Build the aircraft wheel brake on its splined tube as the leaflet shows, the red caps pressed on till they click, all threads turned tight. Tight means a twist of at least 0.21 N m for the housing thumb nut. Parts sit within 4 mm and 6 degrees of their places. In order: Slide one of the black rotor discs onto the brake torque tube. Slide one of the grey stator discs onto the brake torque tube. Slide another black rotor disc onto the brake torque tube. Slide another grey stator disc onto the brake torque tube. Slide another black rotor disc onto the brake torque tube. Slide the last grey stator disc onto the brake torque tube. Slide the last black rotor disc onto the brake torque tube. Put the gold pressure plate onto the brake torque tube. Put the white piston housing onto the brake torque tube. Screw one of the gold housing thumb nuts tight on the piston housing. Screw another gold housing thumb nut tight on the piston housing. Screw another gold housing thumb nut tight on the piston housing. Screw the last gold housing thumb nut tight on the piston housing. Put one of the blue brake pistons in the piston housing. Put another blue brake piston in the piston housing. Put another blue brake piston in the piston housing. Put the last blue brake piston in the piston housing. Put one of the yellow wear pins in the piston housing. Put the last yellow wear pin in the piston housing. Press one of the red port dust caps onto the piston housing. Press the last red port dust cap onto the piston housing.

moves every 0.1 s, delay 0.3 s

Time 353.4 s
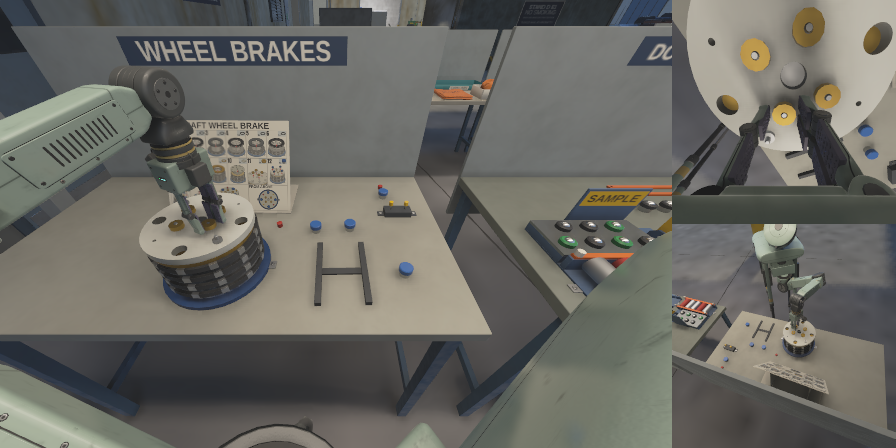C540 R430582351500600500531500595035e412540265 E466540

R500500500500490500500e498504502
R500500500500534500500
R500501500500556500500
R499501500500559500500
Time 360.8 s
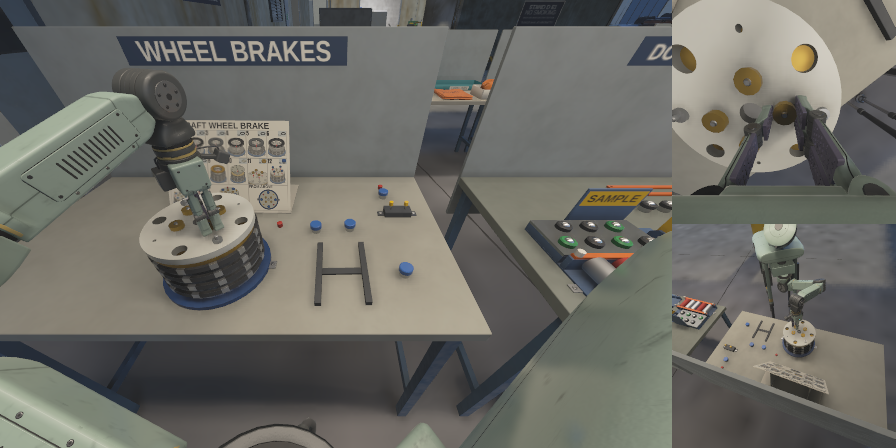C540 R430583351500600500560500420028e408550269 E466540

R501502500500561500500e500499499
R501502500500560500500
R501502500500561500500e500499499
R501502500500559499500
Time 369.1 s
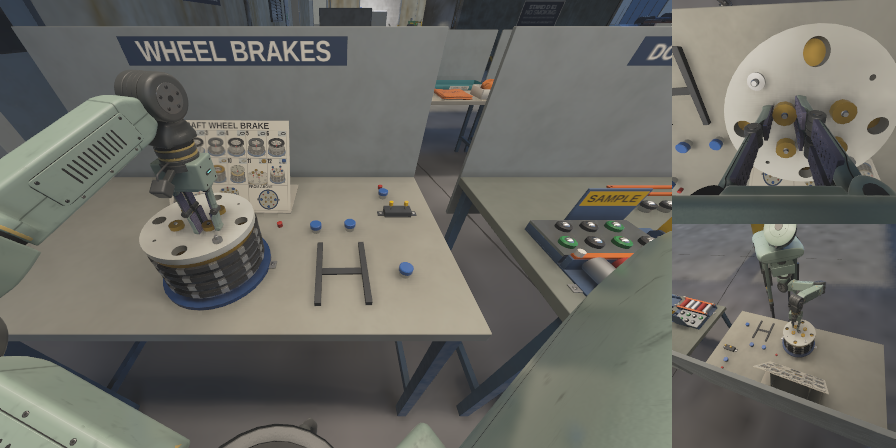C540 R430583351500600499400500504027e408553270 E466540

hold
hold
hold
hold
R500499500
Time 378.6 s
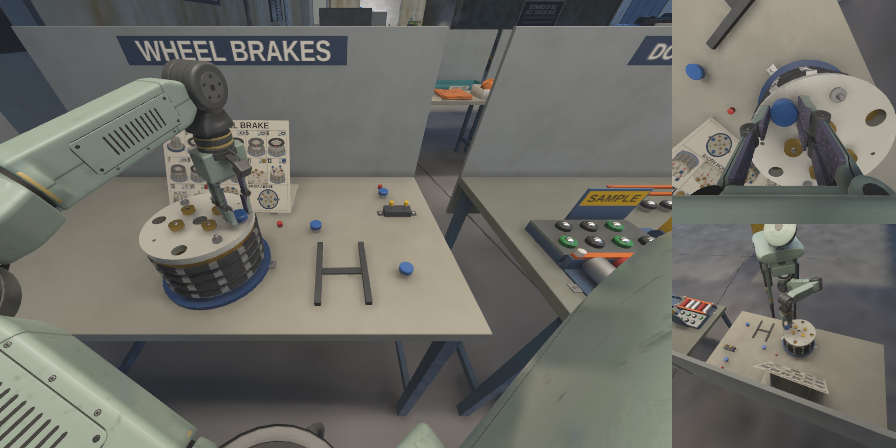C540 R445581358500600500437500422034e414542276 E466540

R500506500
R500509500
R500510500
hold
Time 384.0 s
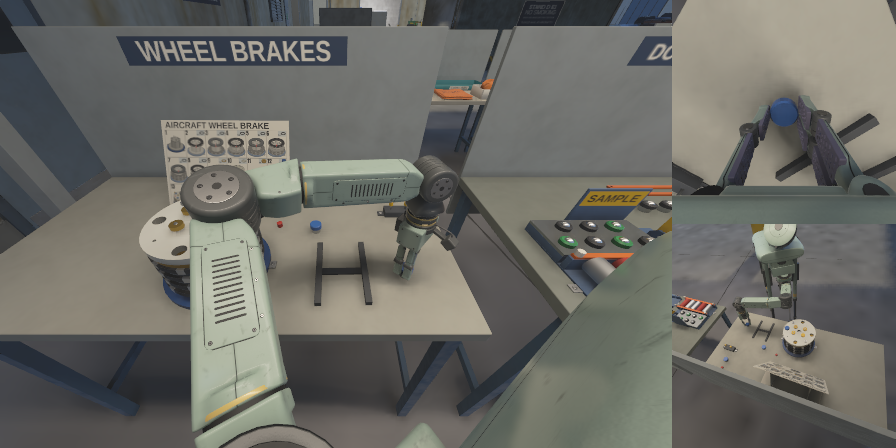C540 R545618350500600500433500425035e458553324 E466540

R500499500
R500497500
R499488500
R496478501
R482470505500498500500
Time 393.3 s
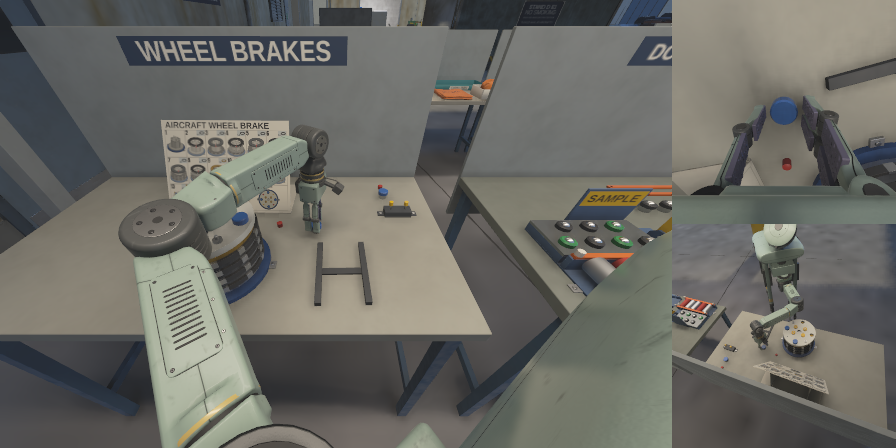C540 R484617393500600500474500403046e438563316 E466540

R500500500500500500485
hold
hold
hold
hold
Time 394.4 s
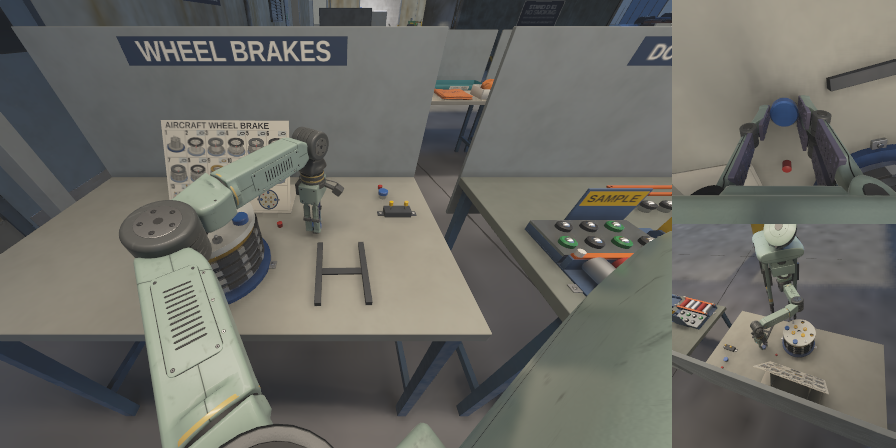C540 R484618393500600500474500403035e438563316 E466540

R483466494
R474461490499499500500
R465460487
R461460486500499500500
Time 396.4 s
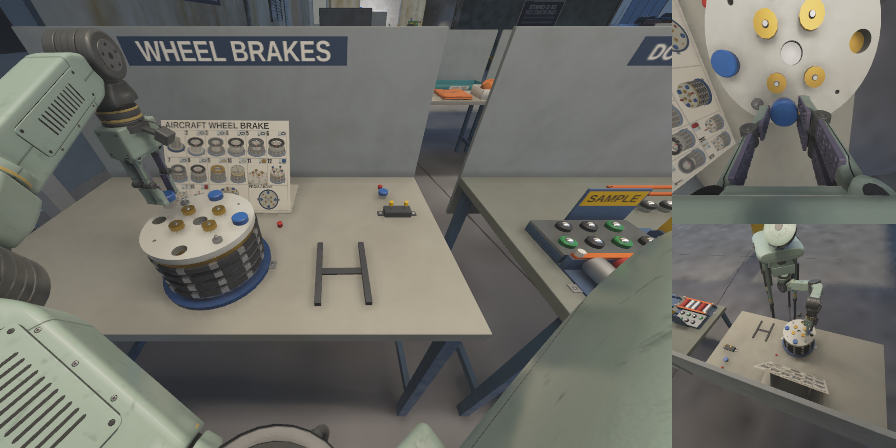C540 R402572363501600500484501401035e415544281 E466540

R496505498499499500500
hold
hold
hold
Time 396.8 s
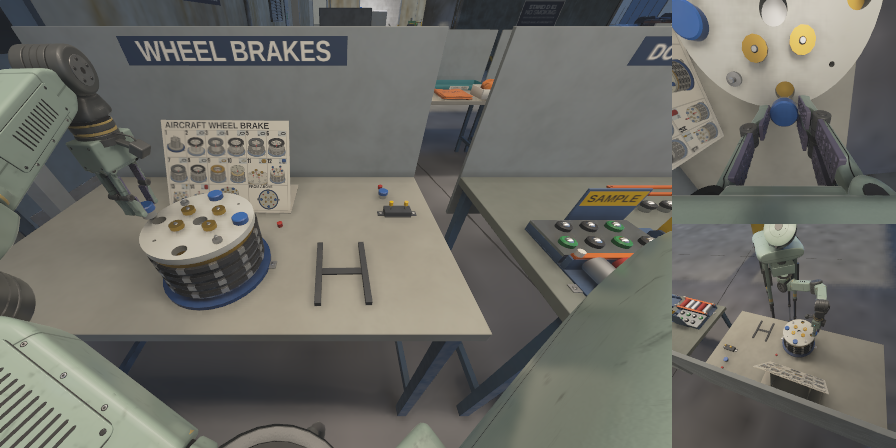C540 R393576359500600500485500401035e413547277 E466540

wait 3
R502500500500500500490
R504500500
R505501499
R505501499
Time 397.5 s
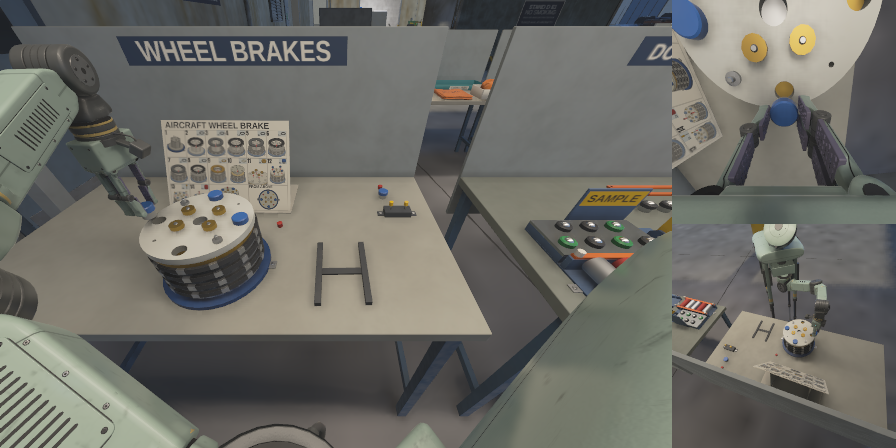C540 R393576359500600500485500401035e413547278 E466540

R506501499
R506500499
R505500499
R505501499
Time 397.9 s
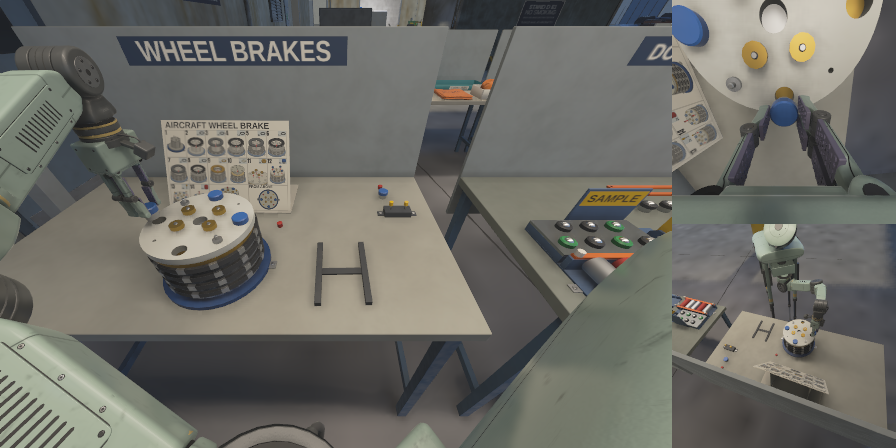C540 R395576359500600500485500401034e412547277 E466540

R503503500
R502505500
R501506500
R500506500
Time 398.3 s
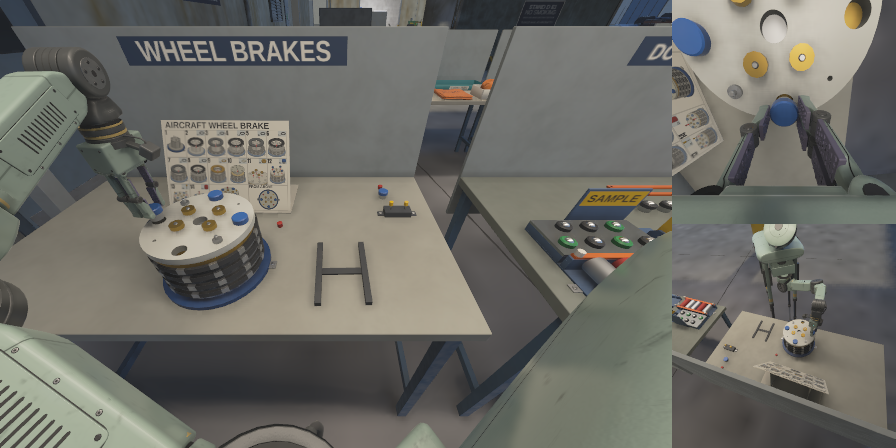C540 R397577359500600500485500401034e412547276 E466540

R500506500
R500506500
R500505500
R500505500
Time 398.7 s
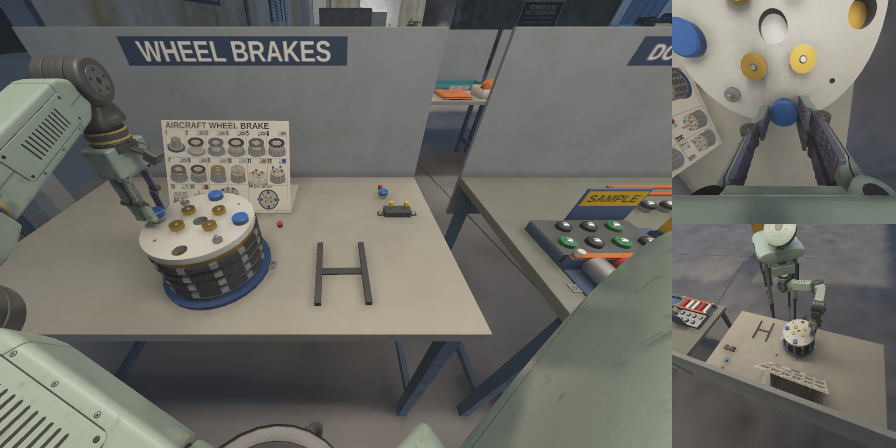C540 R397579359500600499485500401034e411548275 E466540

R500505500
R500505500
R500505500
R500506500
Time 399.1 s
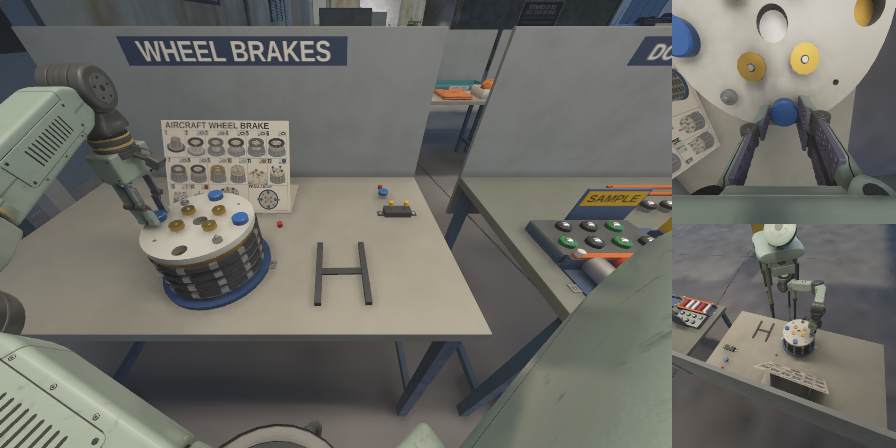C540 R397582359500600500485500401034e410549274 E466540

R500509500500500500500
R500510500
hold
hold
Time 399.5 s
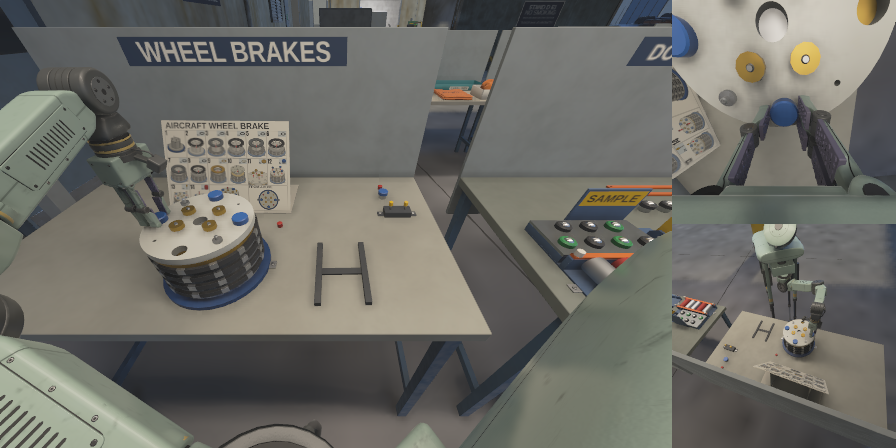C540 R397583359500600500485500401034e410550274 E466540

R500505500499500499511
R500501500
R500499500
R500497500
hold
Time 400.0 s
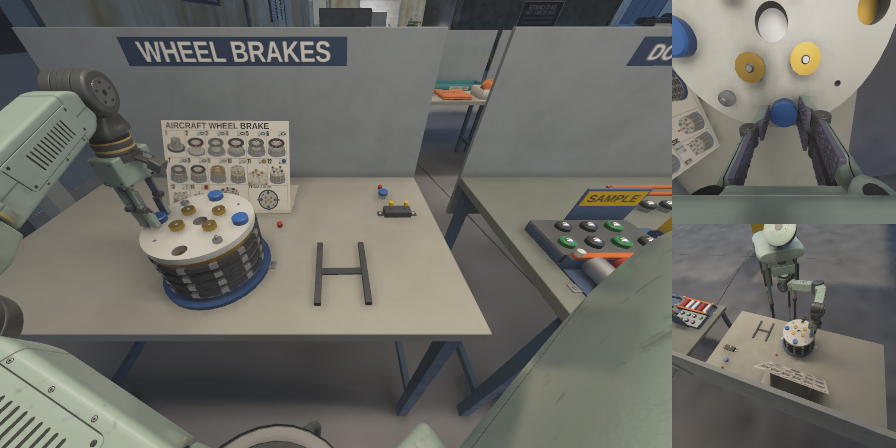C540 R397583359500600500485500401037e410550274 E466540

R500498501
R501491500
R504483501
R516481508500502500500
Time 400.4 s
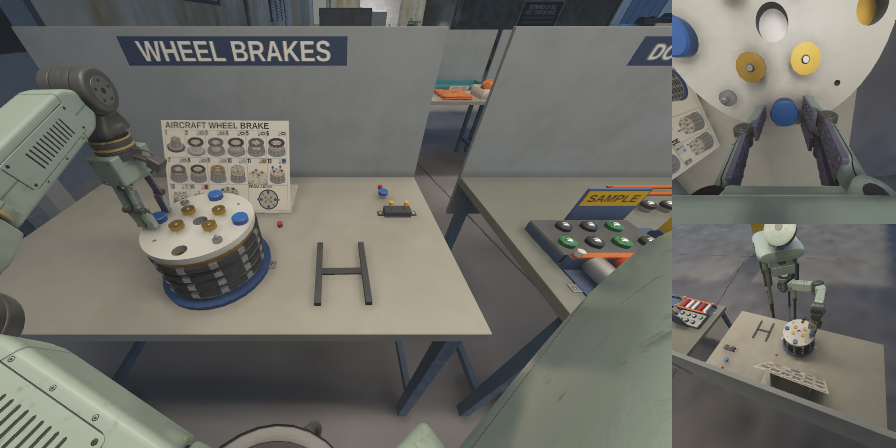C540 R397583359501600500485500401045e410550274 E466540

R529484515500504500500
R541491521500506501500
R547497524500506501500
R552500526500507500500
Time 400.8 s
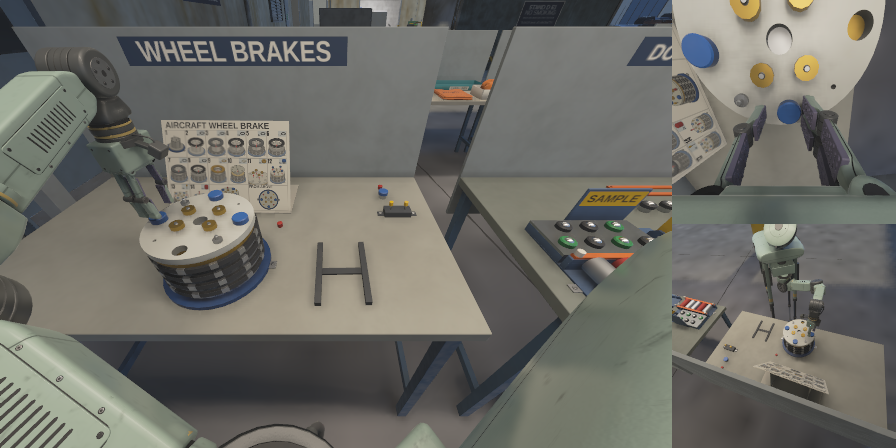C540 R402576361501600500483500401045e412547277 E466540

R552501526500507499500
R551501526500506499500
R551503526500506500500
R550507525501506500500
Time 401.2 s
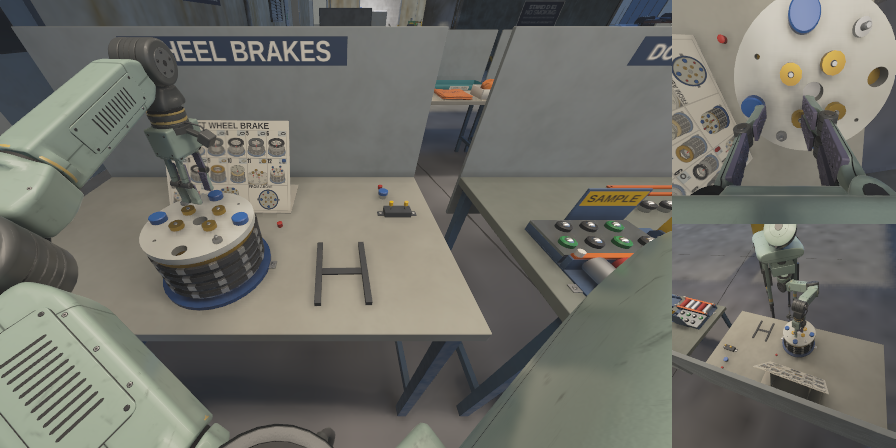C540 R423574371500600500474499403045e418545286 E466540

R548512524501507500511
R543524521500506500500
R533536517500504500500
R524542512501503499500
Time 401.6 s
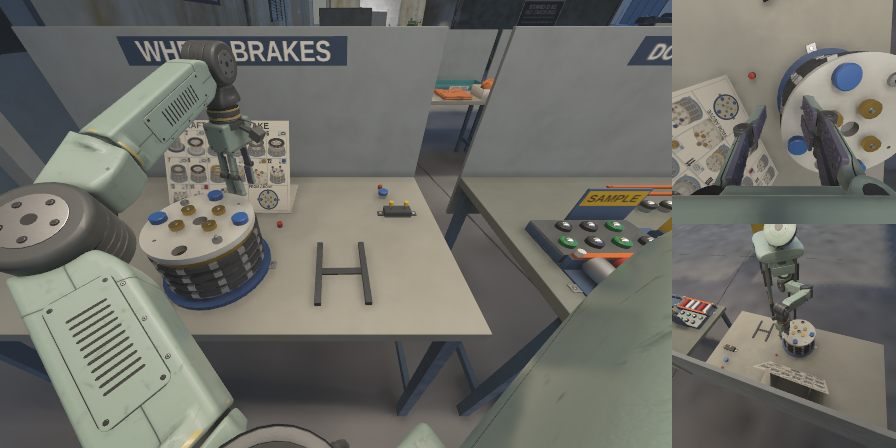C540 R445577383500600500465500406045e426545298 E466540

R515540508
R509532505
R506521503500501500500
R503511501
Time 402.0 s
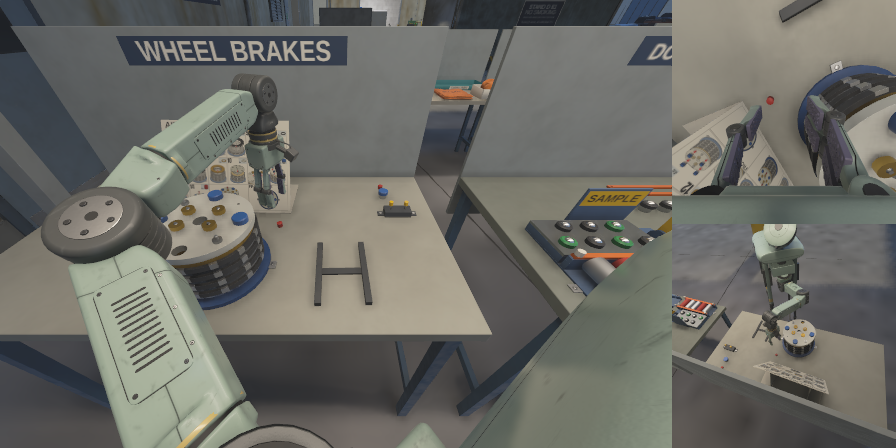C540 R459592389500600500459500409056e431551306 E466540

R501503500
hold
hold
B500499500
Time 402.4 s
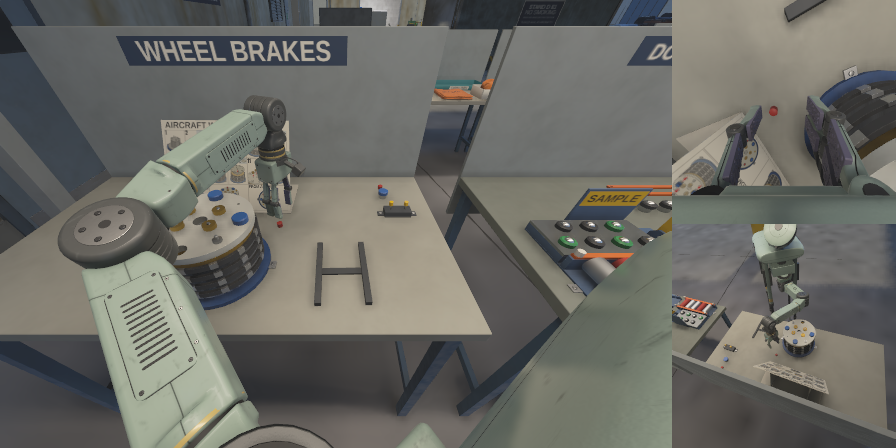C540 R461600390500600500458500409056e430556307 E466540

B500495500
B500488500
B500482500
B499476500
B499471500
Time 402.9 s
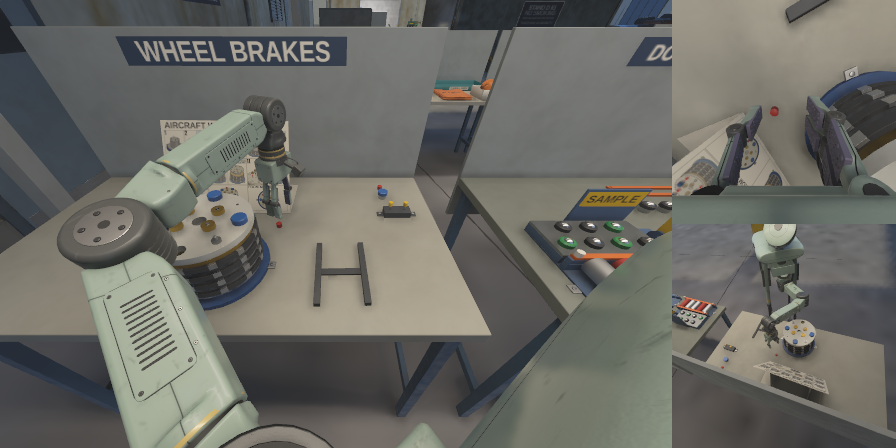C540 R461600391500600500459500409056e430556307 E466540

B499468500
B500464500
B500462501
B499460501
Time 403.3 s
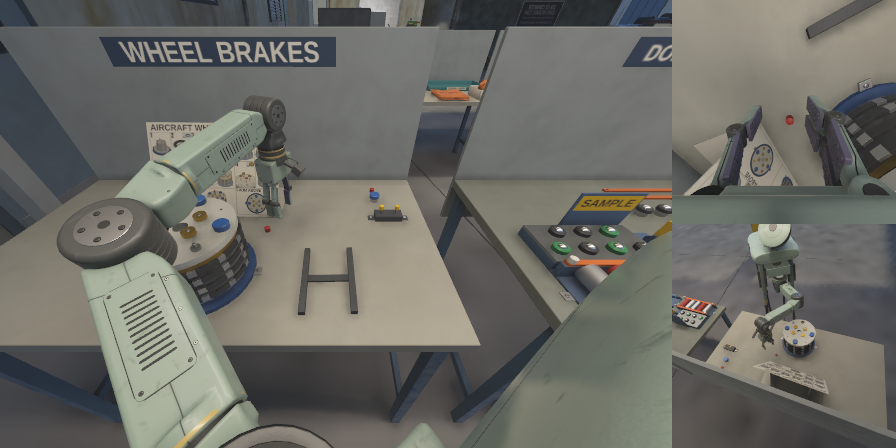C540 R461600390500600500458500409056e429556306 E466540

B499458500
B499459500
B499461500
B499462500
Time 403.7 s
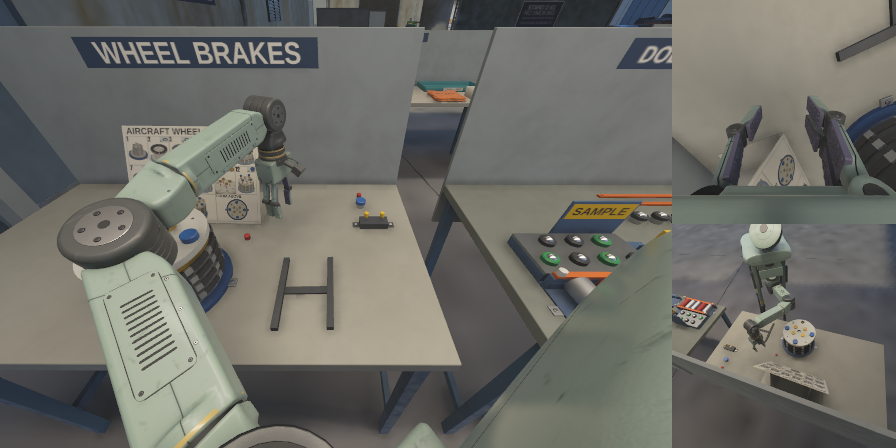C540 R461600390500600500459500409056e428556306 E466540

B499465500
B499468500
B500473500
B500478500
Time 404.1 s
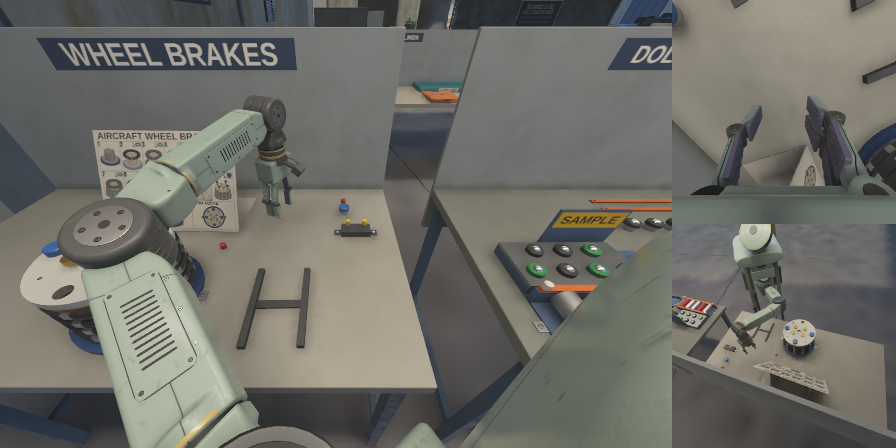C540 R461600390500600500458500409056e428556306 E466540

B500484500
B500489500
B500495501
hold
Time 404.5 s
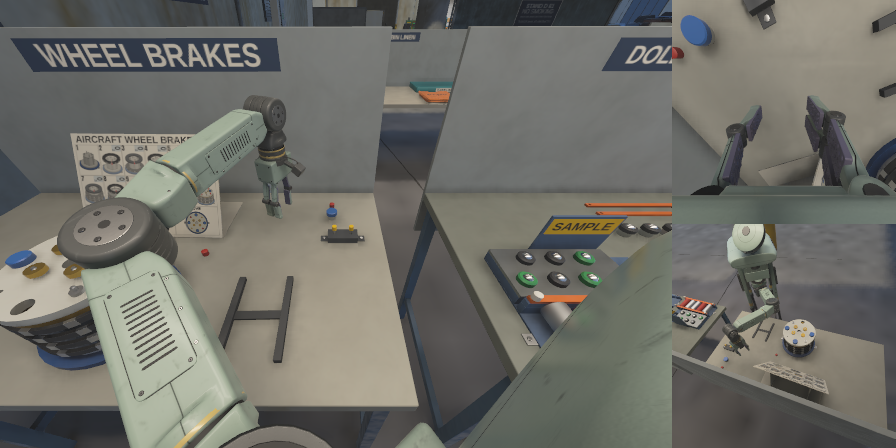C540 R461600390500600500458500409056e429556307 E466540

hold
hold
hold
E505500
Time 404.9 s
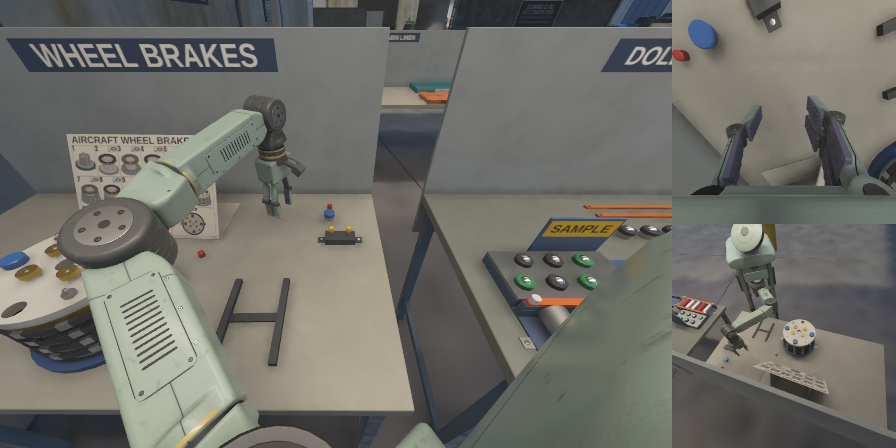C540 R461600390500600500459500409056e430556307 E466540

E526500
E557500
E584500
E593500
E579500
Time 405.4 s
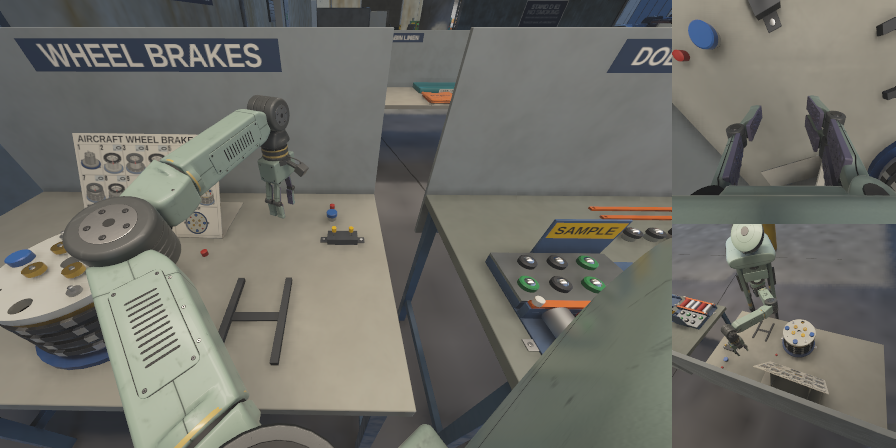C540 R465600391500600500456500410056e432556309 E467540

hold
hold
hold
hold
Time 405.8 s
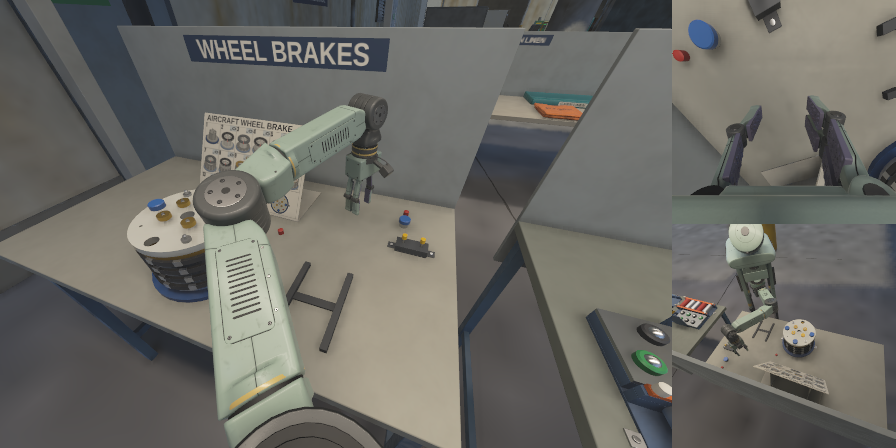C540 R524600393500600500427500431056e464556328 E488540

hold
hold
hold
R508500500
R518502500
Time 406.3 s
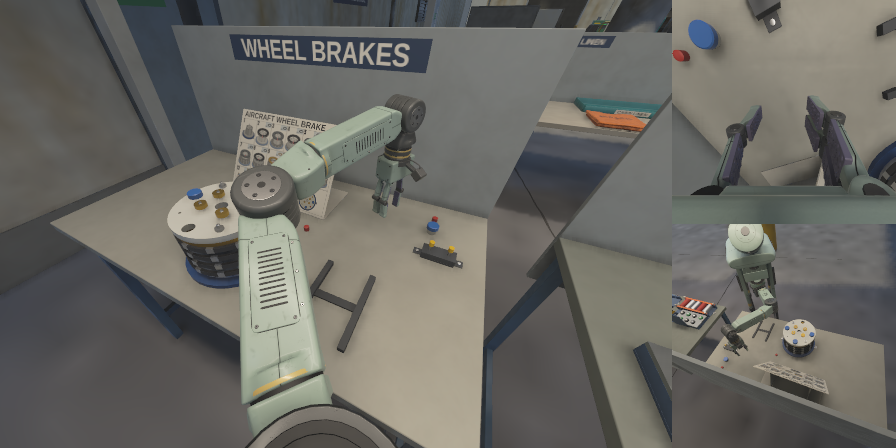C540 R537600391500600500422500437056e472556330 E492540

R531505501500501500500
R541509501
R549511501500501500500
R553513501500501500500
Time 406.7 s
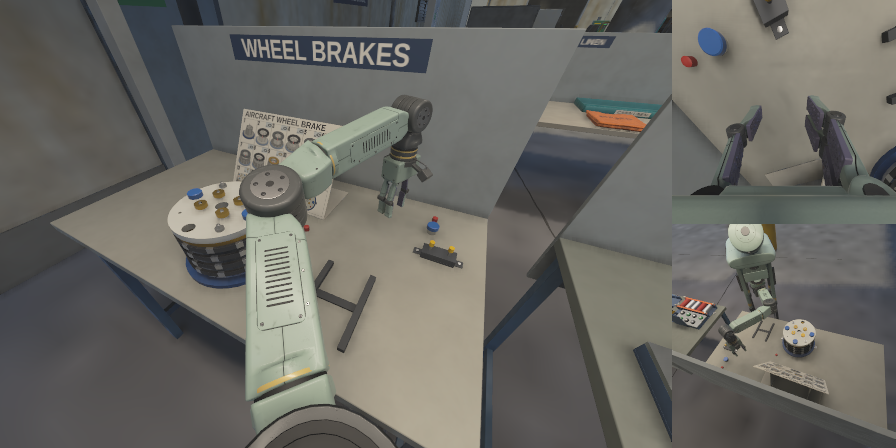C540 R542600391500600500422500437056e475556331 E492540

R549515501501501500500
R541516501501501500500
R530513501
R519510501
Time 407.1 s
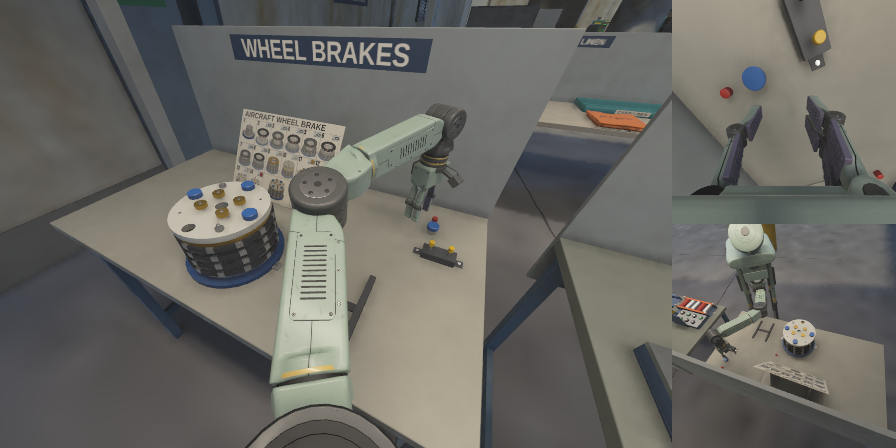C540 R563605391500600499421499439056e493559334 E492540

R509506501
hold
R500499500
hold
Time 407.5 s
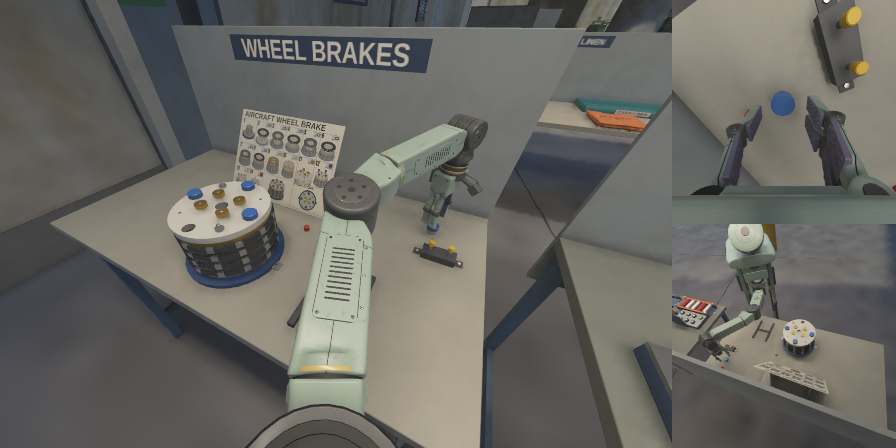C540 R575611392499600500421499439056e506562335 E492540

hold
hold
R499507500500501500490
R499514500
R499517500500500500500
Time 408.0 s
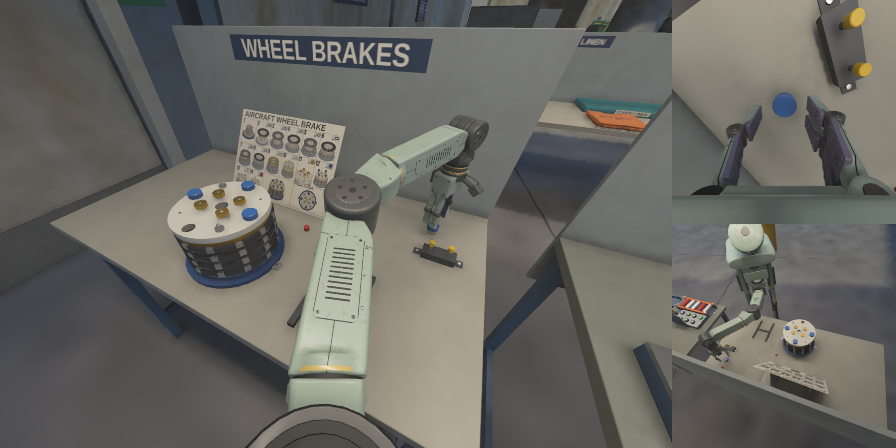C540 R575611392500600500421500439056e506562335 E492540

R500515500
R500508500
hold
hold
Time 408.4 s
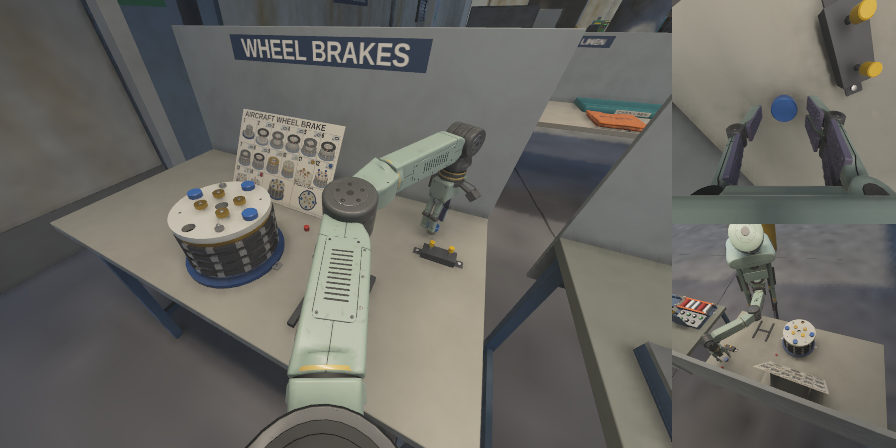C540 R575616392500600500420500440056e505564335 E492540

hold
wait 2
R500500500500500500485
hold
hold
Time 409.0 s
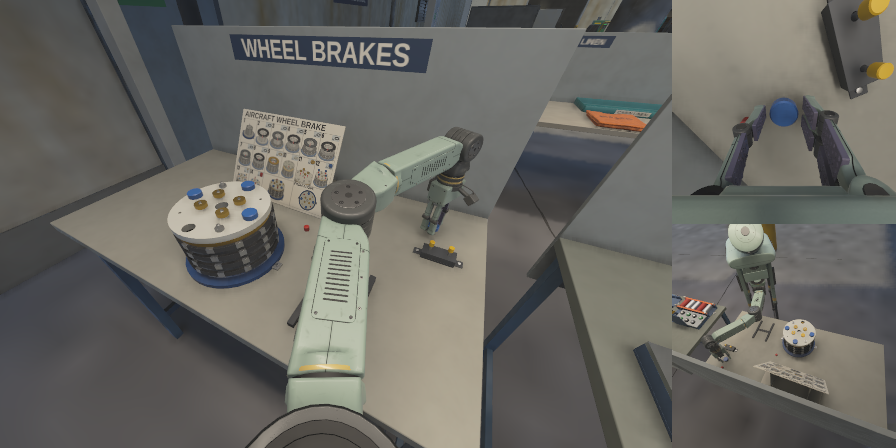C540 R575618392500600500420500440046e505566335 E492540

hold
hold
hold
R500500500500500500496
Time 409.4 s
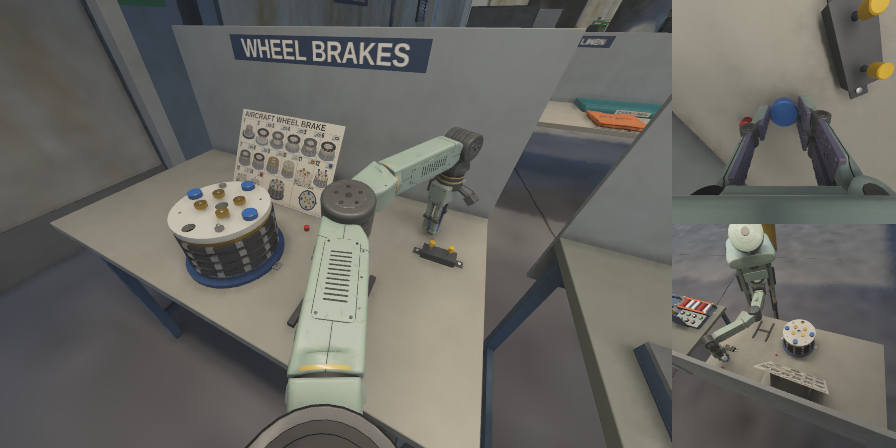C540 R575618392500600500420500440035e505565335 E492540

R500499500
R500494500
R499486499
R493478497
R483472495500501500500
R471470492500503500500
R460473489500504500500
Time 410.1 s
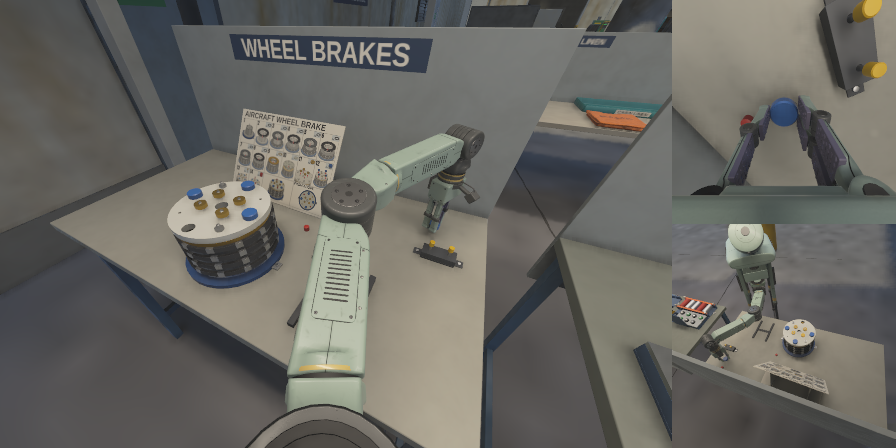C540 R575615391500600500420500440035e505564335 E492540

R453480486499504500500
R447489485499504500500
R449496486499504500500
R454498487499504500500
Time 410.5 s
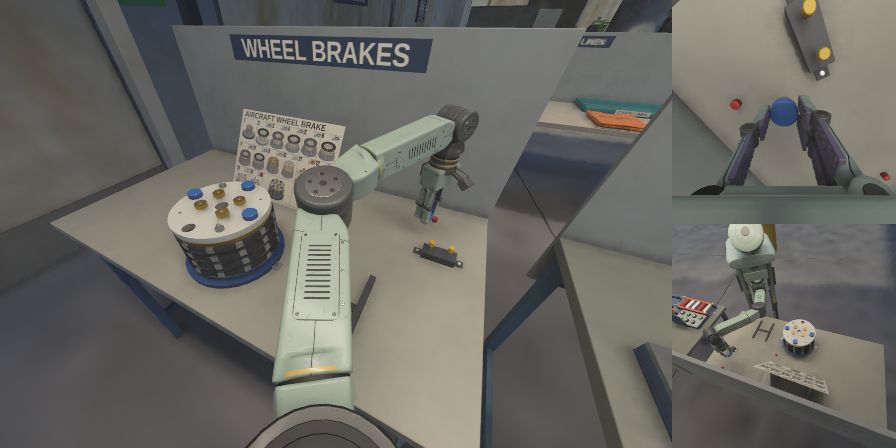C540 R563603388500600501418501443035e492558334 E492540

R463499489499503501500
R474500492499502501500
R485501496499502500500
hold
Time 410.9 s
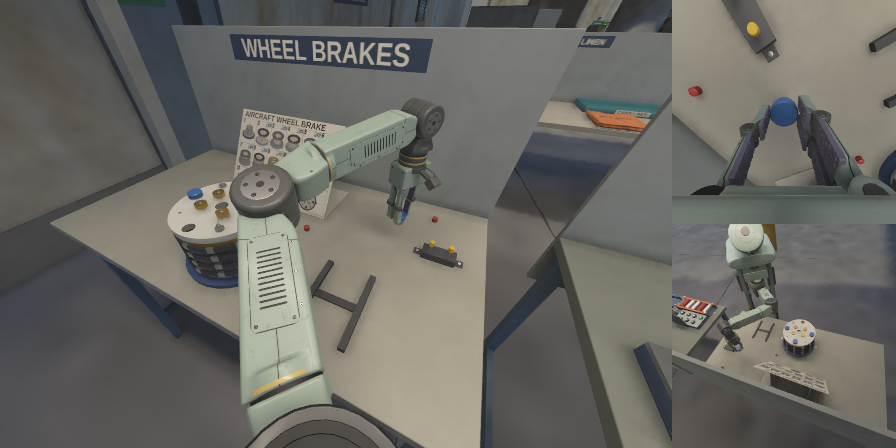C540 R542600382500600501415501448035e470556329 E492540

hold
hold
hold
B500502500
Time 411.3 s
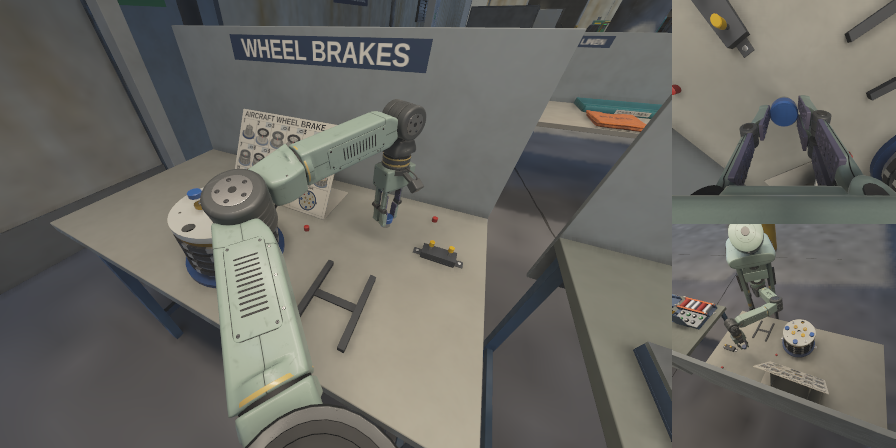C540 R534600380500600500413500450035e463556327 E492540

B500506500
B500511500
B501517500
B501523499
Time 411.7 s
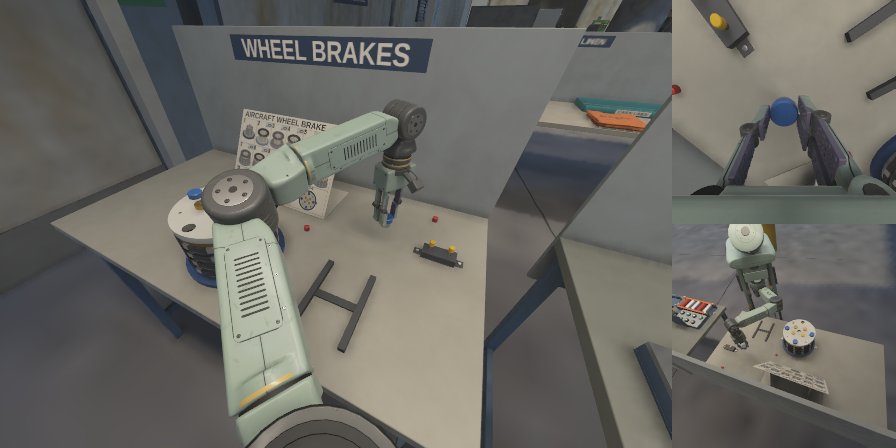C540 R534600380500600500413500450035e463556327 E492540

B501529499
R499499499 B500533499
B500535499
B501539499
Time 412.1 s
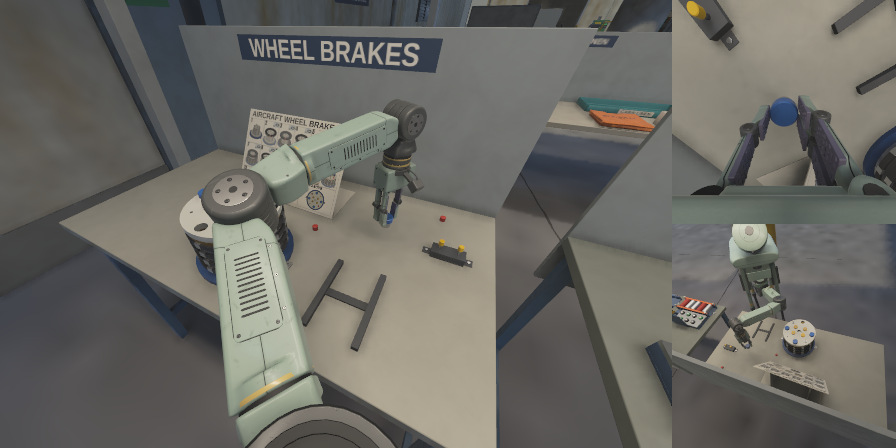C540 R534600380500600500413500450035e465556327 E492540

B501540499
B501542499
B501541499
B501540499
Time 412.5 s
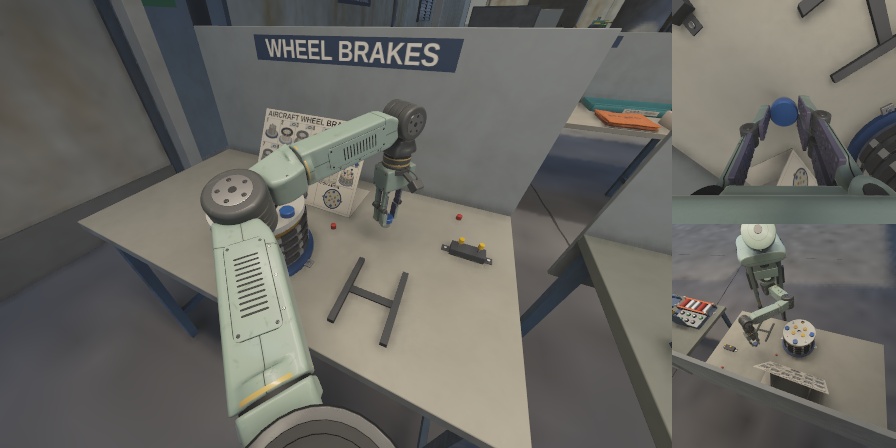C540 R534600380500600500413500450035e465556327 E492540

B501538499
B501536500
B501531500
B501527499
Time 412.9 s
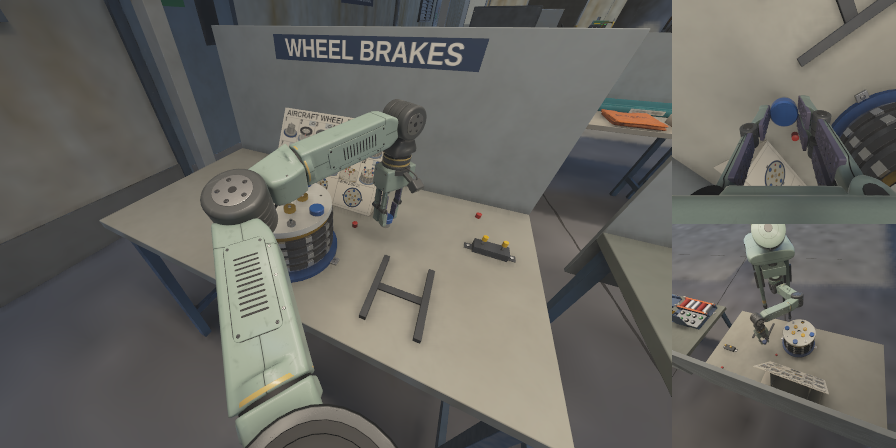C540 R534600380500600500413500450035e465556327 E492540

B500522499
B500517500
B500510500
B500505500
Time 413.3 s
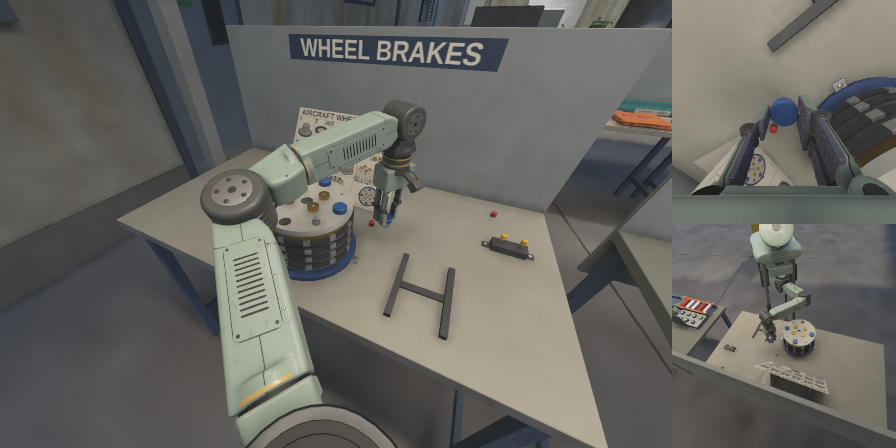C540 R534600380500600500413500450035e464556327 E492540

hold
hold
R496489499
R492479498
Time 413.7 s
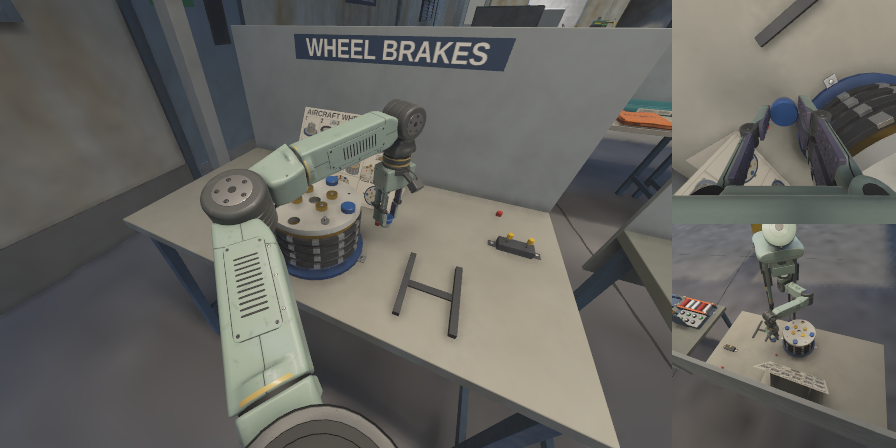C540 R534600380500600500413500450035e463556327 E492540

R486467496500499500500
R482459494
R477452493500499500500
R472453492500498500500
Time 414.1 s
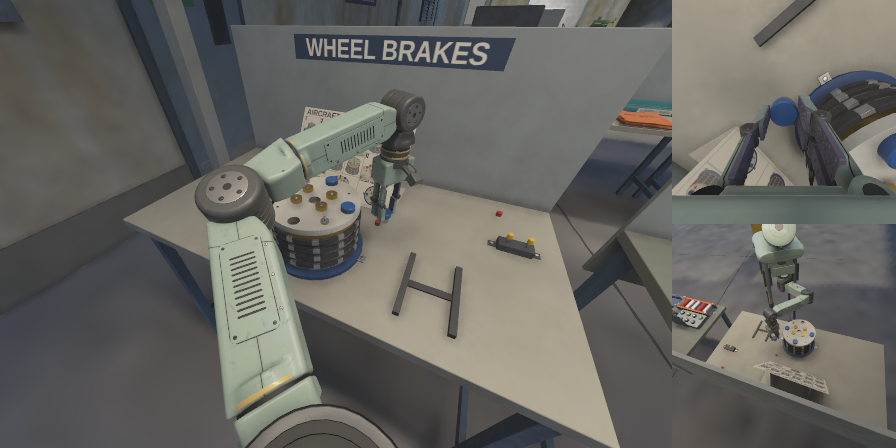C540 R532594379500600500414500450035e462554326 E492540

R462465489499498500500
R452478486499498500500
R445489484500497500500
R442494483500496501500
